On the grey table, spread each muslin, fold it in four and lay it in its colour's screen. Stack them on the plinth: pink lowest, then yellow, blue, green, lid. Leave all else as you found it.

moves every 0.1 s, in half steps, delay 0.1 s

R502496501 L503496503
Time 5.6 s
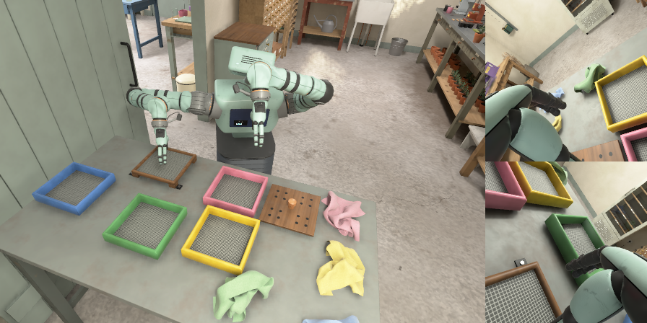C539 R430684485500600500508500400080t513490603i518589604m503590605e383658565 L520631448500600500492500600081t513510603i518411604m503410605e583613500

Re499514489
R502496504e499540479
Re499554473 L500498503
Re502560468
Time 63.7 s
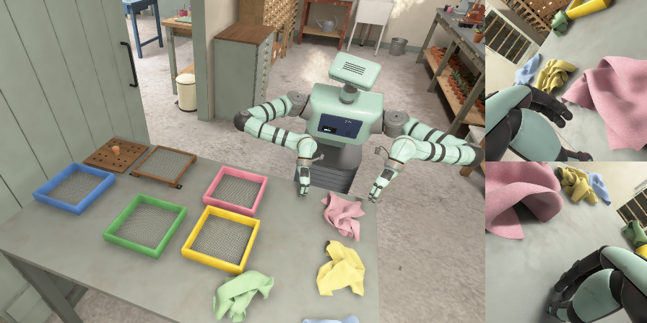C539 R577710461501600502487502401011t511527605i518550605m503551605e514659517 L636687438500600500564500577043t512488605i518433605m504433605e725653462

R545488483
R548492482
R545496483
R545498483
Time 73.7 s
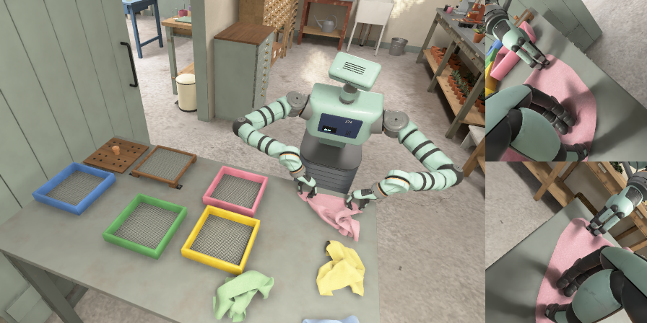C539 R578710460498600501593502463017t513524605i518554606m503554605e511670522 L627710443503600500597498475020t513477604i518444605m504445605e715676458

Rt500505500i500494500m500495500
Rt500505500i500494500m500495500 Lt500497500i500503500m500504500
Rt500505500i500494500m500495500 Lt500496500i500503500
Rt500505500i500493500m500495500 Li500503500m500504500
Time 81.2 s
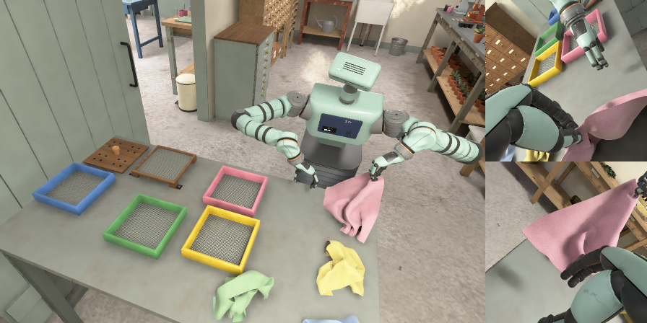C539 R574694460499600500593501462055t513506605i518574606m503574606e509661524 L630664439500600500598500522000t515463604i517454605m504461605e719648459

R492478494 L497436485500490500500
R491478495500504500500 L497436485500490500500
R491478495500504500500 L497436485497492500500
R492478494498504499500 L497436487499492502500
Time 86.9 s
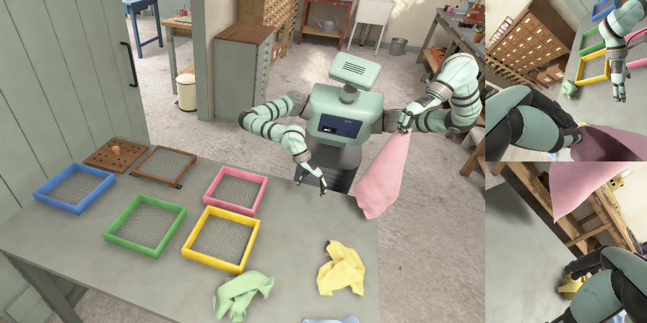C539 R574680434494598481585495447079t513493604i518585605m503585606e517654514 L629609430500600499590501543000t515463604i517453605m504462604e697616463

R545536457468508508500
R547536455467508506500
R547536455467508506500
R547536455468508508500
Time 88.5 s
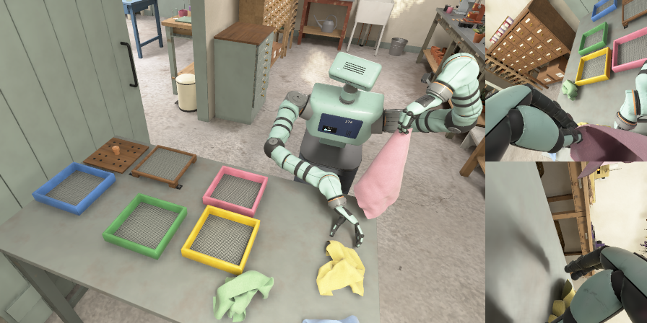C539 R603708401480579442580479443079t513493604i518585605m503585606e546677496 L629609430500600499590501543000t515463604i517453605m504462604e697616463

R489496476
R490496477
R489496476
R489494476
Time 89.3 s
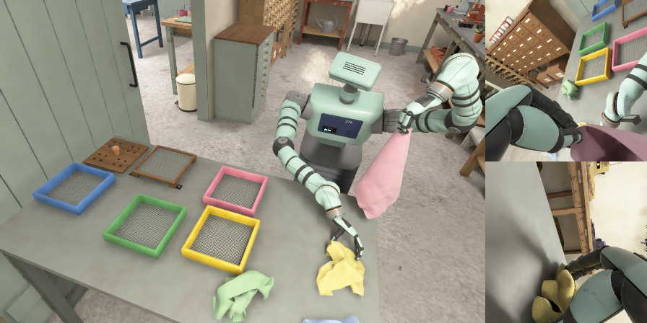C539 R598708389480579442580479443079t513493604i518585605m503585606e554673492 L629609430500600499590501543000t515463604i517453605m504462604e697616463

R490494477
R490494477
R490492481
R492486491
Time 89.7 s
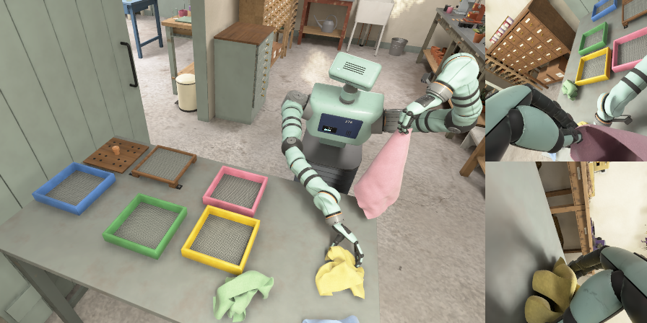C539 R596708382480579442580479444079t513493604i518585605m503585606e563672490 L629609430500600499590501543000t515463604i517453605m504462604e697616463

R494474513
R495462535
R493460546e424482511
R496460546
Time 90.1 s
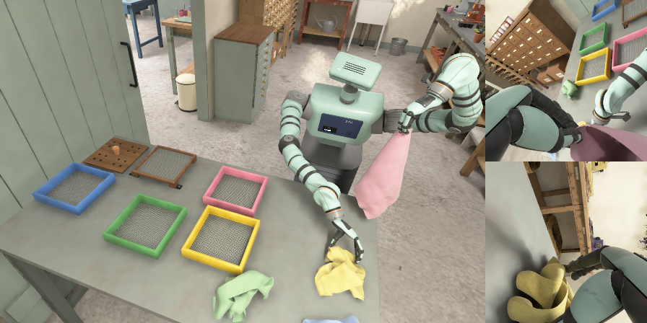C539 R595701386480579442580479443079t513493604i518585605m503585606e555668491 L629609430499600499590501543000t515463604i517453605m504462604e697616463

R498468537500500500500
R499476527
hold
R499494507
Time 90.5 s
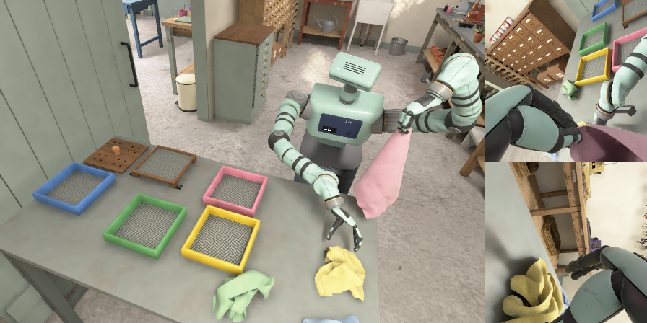C539 R595697391479579442580479443079t513493604i518585605m503585606e548666493 L629609430499600499590501543000t515463604i517453605m504462604e697616463

hold
hold
hold
hold
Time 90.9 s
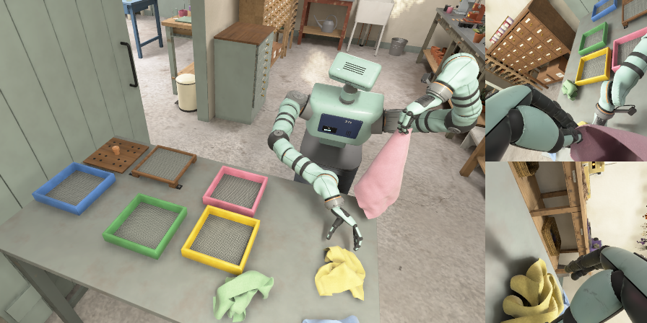C539 R595697391480579442580479443079t513493604i518585605m503585606e548666493 L629609430500600499590501543000t515463604i517453605m504462604e697616463

hold
R499496504
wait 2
R501496506
hold
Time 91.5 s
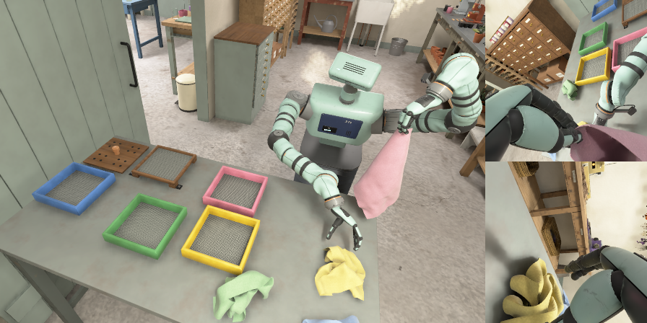C539 R595697391480579442580479443079t513493604i518585605m503585606e548666493 L629609430500600499590501543000t515463604i517453605m504462604e697616463

R499496504
hold
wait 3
R500500510499506494500t500501501i500501500
R500504518500510487500t500508500i500495500m500494500
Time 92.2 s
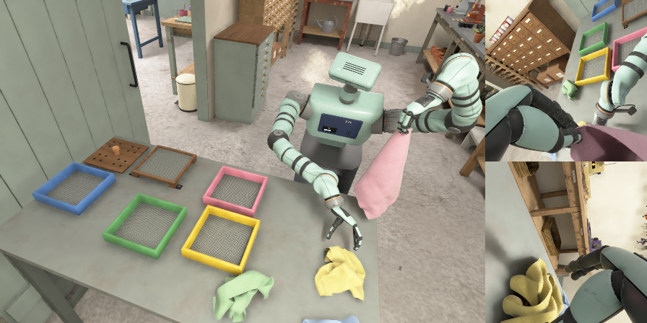C539 R594697392480579442578477442079t513493604i518586605m503585606e547666493 L629609430499600499590501543000t515463604i517453605m504462604e697616463

R501510524502516481500t500513500i500490500m500489500
R499514527502520476500t500511500m500489500
R499512530502520476500t500509500m500488500
R500512528500520477500t500510500i500494499m500488500
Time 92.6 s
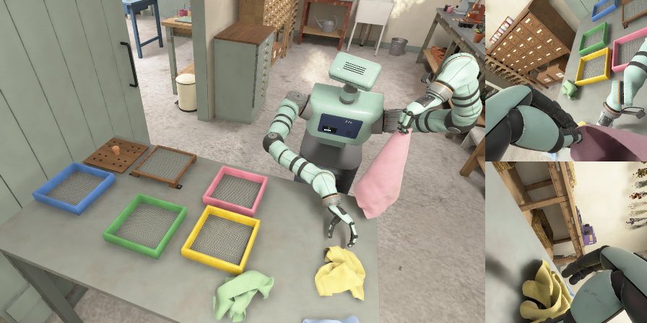C539 R595700396485582445567467433057t513505605i518575606m503575606e544670495 L629609430499600499590501543000t515463604i517453605m504462604e697616463

R498514524501518480500t500511500i500490500m500488500
R500518518500514484500t500510500i500489500m500494500
R503520513499506492500t500503500i500490500m500495500
R503520505500502497500t500503500i500495500
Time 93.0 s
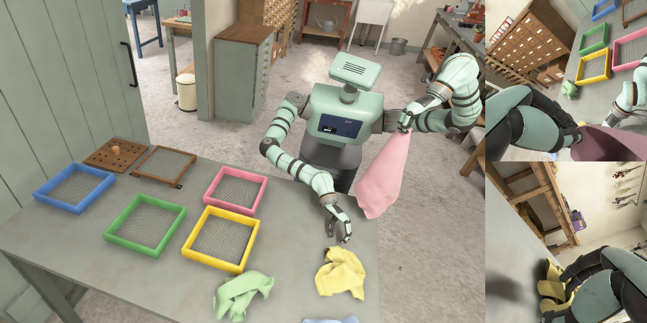C539 R595704401490584447553460426036t513516605i518566606m503563606e541679499 L629609430499600499590501543000t515463604i517453605m504462604e697616463

R503516497t500503499i500497499m500497499
R499510489t501512497i500493498m500495498
R494504482t500501500i500499500m500499500
R492500478m500501500
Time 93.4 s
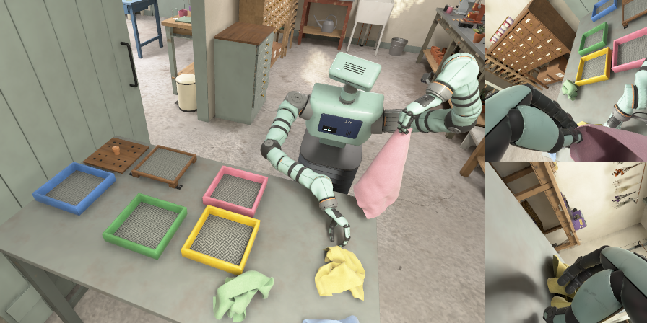C539 R595708398490584447553459425022t513523603i517558604m503558604e543681498 L629609430500600499590501543000t515463604i517453605m504462604e697616463

R492496475m500502501
R490496474
R490496474t500499500
R490496474
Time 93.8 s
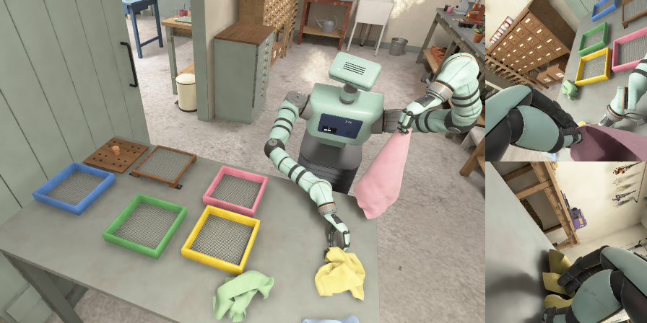C539 R593708392490584447553460425029t513518605i518561606m503560605e547678496 L629609430500600499590501543000t515463604i517453605m504462604e697616463

R492496475
R489496476
R489496476
R489496476500500500500
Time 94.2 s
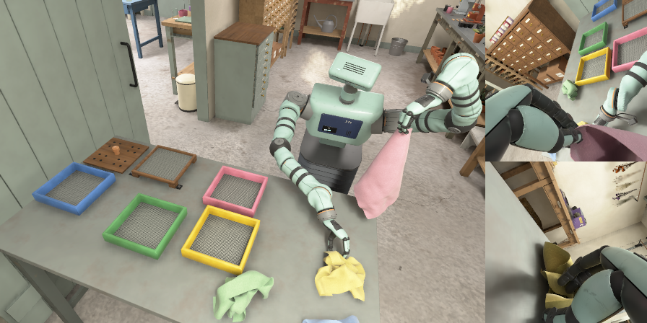C539 R591708386490584447553459425029t513518605i518561606m503560605e551676493 L629609430500600499590501543000t515463604i517453605m504462604e697616463

R492494475
R492494478
R493494484
R496496492
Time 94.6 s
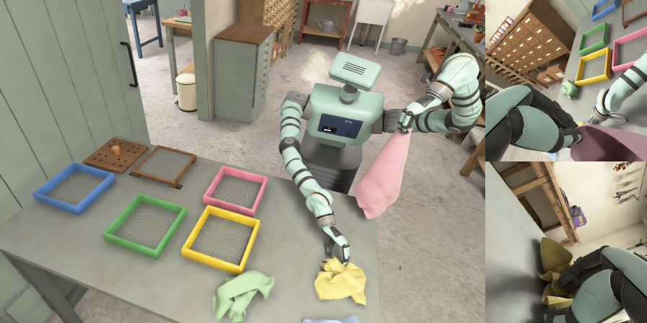C539 R588708379490585447553460425029t513518605i518561606m503560605e563672490 L629609430500600499590501543000t515463604i517453605m504462604e697616463

R499496502
R499496507
hold
hold
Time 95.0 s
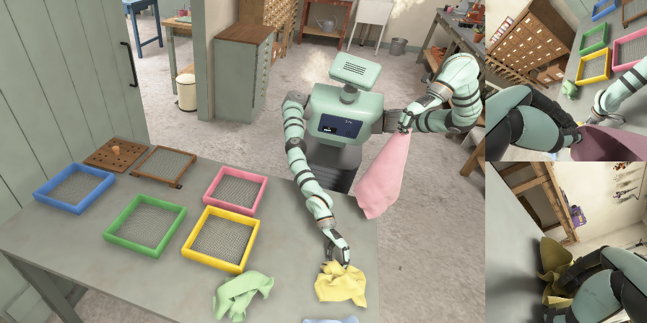C539 R588708378490584447553460425029t513518605i518561606m503560605e567671489 L629609430500600499590501543000t515463604i517453605m504462604e697616463

hold
hold
R497486523t500498500i500502500m500502500 L497498503501498498500
R493480541t500492500i500508500m500508500e413490512 L497498503501496498500
R487476557t500490500i500510500m500510500e401488520 L496500502500494500500
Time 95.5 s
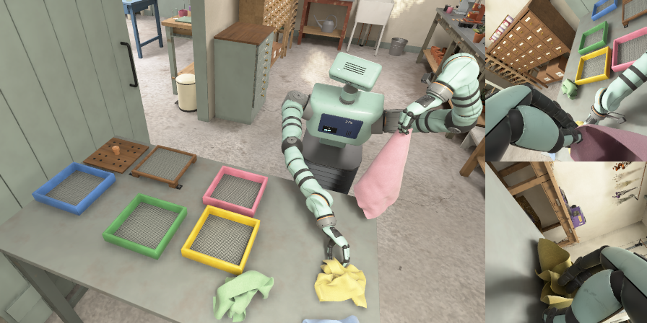C539 R588706381490584447553460425033t513516605i518563606m503563605e557670491 L629609429500600500590500545000t515463604i517453605m504462604e696616463

R489472568 L497500500500492500500
R488468572 L497502500500492500500
R487466570 L497500500500492500500
R488470560501502493500 L497500497500490500500
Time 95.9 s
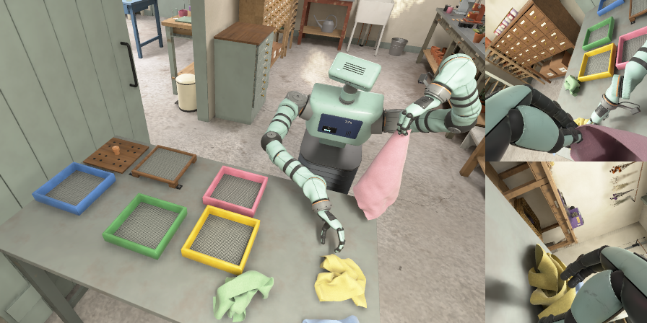C539 R585700395490584447553459426049t513508605i518571606m503570605e538670498 L628610429500600500587500550000t515463604i517453605m504463604e697616463

R486472553500506487500 L494500498500486500500
R485472547501510483500 L494500498498482499500
R484474541499512479500 L494500498498482499500
R483474540498512477500 L494500498500480500500
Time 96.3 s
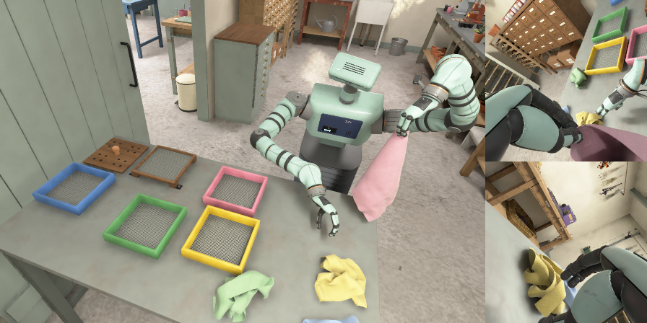C539 R582694405497585447542453423050t513508605i518571606m503571605e528673504 L627611427501600500580500560000t516463604i517453605m504463604e696615464

R483474540499514479500 L493500497500480500500
R486476540499514479500 L493500497500480500500
R486476540499512479500 L494498498500480500500
R484476539499512479500 L495498496497480500500
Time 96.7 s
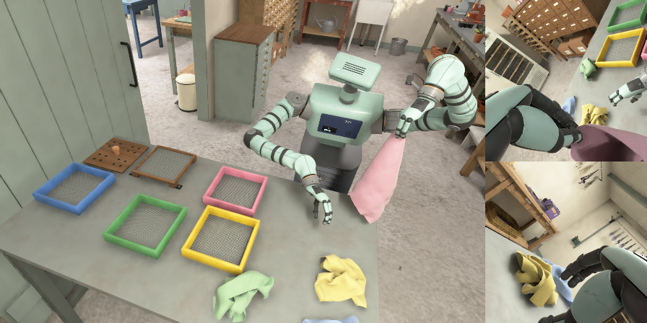C539 R580690412504584446528447420050t513508605i518571606m503571605e524676509 L626612426501600501571499570000t516463604i517453605m504463604e695614464

R484476539496514479500 L494500495497482500500
R486476540496514479500e480512525 L494500495500482500500
R487476538499512479500 L494500498500480500500
R487476538499512479500 L494500498500480500500
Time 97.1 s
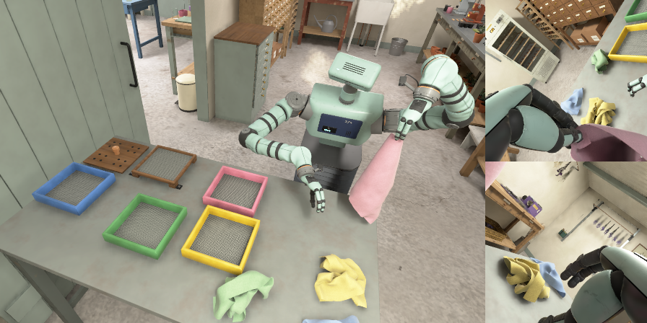C539 R576685421513581443508442419050t513508605i518571606m503571605e517679517 L624612425501600500558500581000t516462604i517453605m504464603e693612465

R486474540499514479500 L494498498500480500500
R486476540499512479500 L495500496500480500500
R487476538499512479500 L495500496497480500500
R494478533499514479500 L495500496497480500500
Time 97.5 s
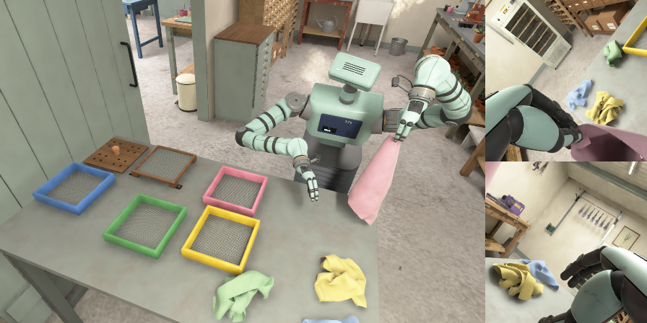C539 R573680430521578441490442419050t513508605i518571606m503571605e514682523 L623613423500600500545500589000t516462604i517453605m504464603e691610466

R500480528501514480500 L494498498499478502500
R508484522505512481500 L494498498497478503500
R513486519508512481500 L496498499497476503500
R516486518508512481500 L496498499497476503500
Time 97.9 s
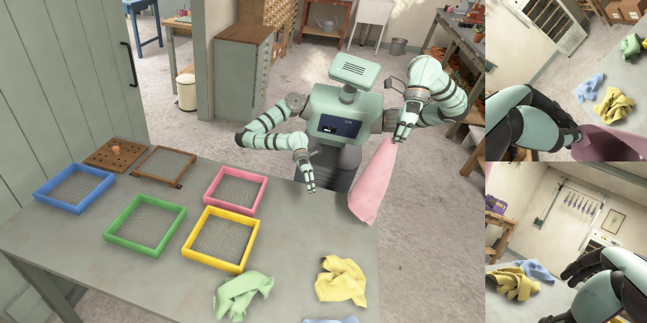C539 R574677435527576441474447420050t513508605i518571606m503571605e515685523 L621613422499600499529501596000t516462604i517453605m504464603e689608467

R516486518507512482500 L496496499496476502500
R516486518507512482500 L496496499496474502500
R515486517508512481500 L497498500497474503500
R516488518508512481500 L494498501497476503500
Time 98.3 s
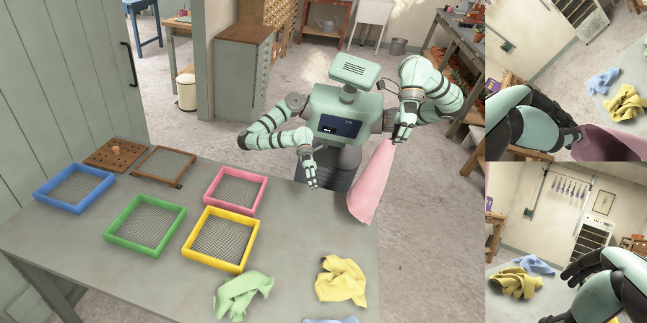C539 R577674438532575442461455420050t513508605i518571606m503571605e517686520 L620613421498600497512504599000t516462604i517453605m504465603e686607469

R516488518507512482500 L496498499496476502500
R516486518505512481500 L496496499496476502500m500505497
R516486518506512479500 L494498501497474503500
R516488518508512481500 L496498499497474503500
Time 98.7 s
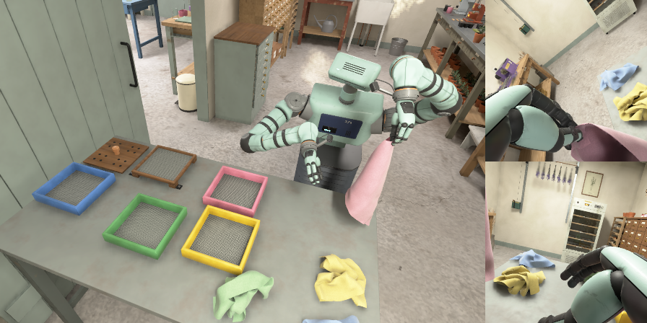C539 R581672441538572442447466422050t513508605i518571606m503571605e520687517 L619613420497600494493506600000t517462604i517453605m504465602e682604471

R516486518508512481500 L496496499496476502500
R516486518508512481500 L496498499496476502500
R516488518508512481500e514494483 L494498501496476502500
R516488518507512482500e513492484 L497498500496474505500
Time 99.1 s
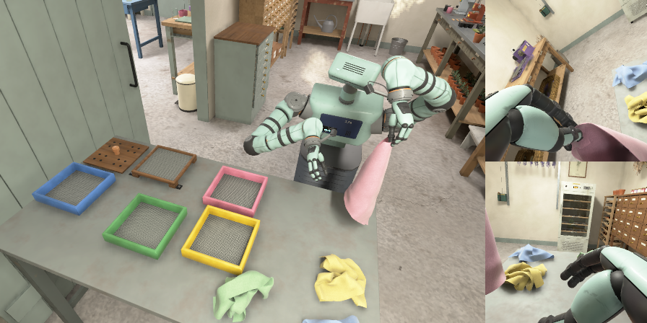C539 R585670446544569443435481427050t513508605i518571606m503571605e525687512 L617613419496600491472508596000t517462604i517452605m504466602e676602474

R516486518507512482500 L496498499496474505500
R518486519508512481500 L494496501496476502500
R515486520508512481500 L496498502496478502500
R511488514506510487500 L497498500499482502500
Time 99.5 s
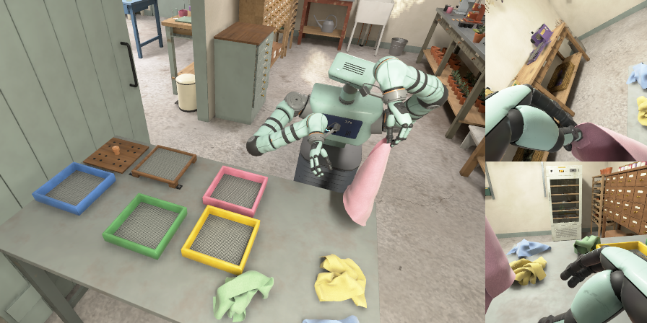C539 R588667449549565442426495433050t513508605i518571606m503571605e528685509 L616614419496599488455509589000t517461604i517452605m504467602e670600476

R510492510505506491500 L499496502499486502500
R505494507502504494500 L500496503
hold
hold
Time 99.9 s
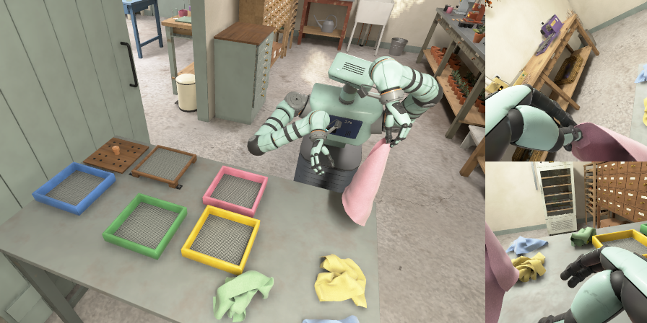C539 R589666450550564441424500435050t513508605i518571606m503571605e528683508 L615613419496599487449509586000t517461604i517452605m504467602e667600477

hold
hold
hold
hold
hold
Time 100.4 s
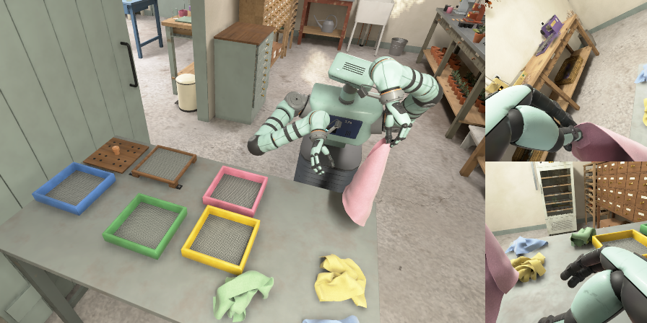C539 R589666450550564441424500435050t513508605i518571606m503571605e528683508 L615614419496599487449509586000t517461604i517452605m504467602e667600477

hold
R504498501 L503498503
hold
R503496503
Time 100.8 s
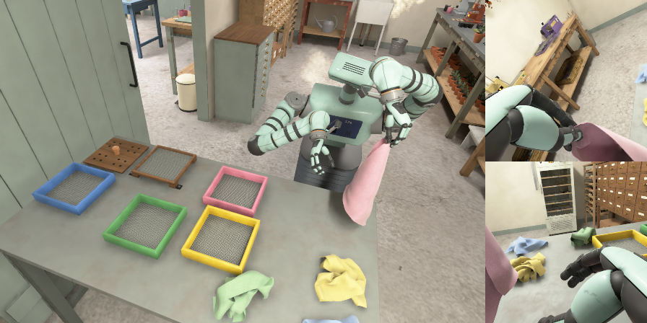C539 R589667450550564441424500435050t513508605i518571606m503571605e529683508 L615614419496599487449509586000t517461604i517452605m504467602e668600477

hold
hold
hold
hold
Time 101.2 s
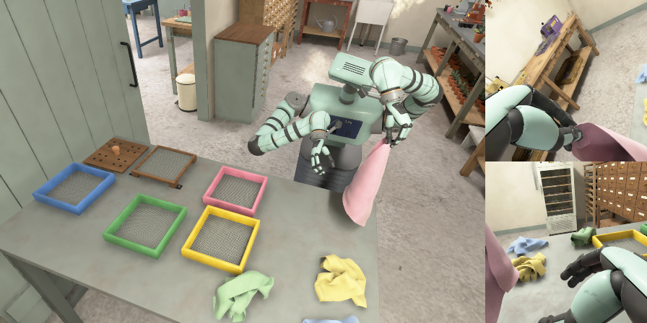C539 R589667450550564441424500435050t513508605i518571606m503571605e529683507 L615614419496599487449509586000t517461604i517452605m504467602e668600477

hold
R498498506499496504500 L499498504498506499500
R494498511500492510500 L495498503497512497500
R490498515500488513500 L492498504498520496500
R487500516499486517500 L489498504498526496500
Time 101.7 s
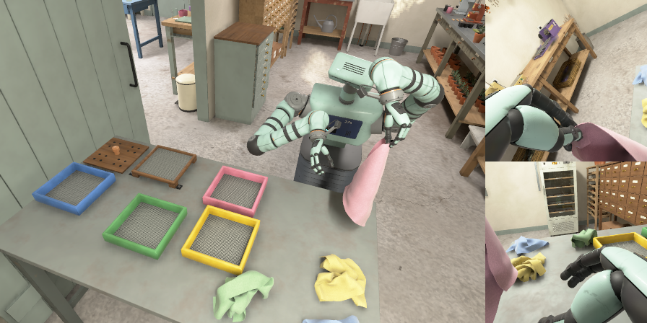C539 R588667451549566443427496432050t513508605i518571606m503571605e527683509 L614614419496599486455511589000t517461604i517452605m504467602e669601476

R485500516498484519500 L489500501495526496500
R486498517499484517500 L489500501495526496500
R486500517499484517500 L487498503497528495500
R486500517499484517500 L487500503497528495500
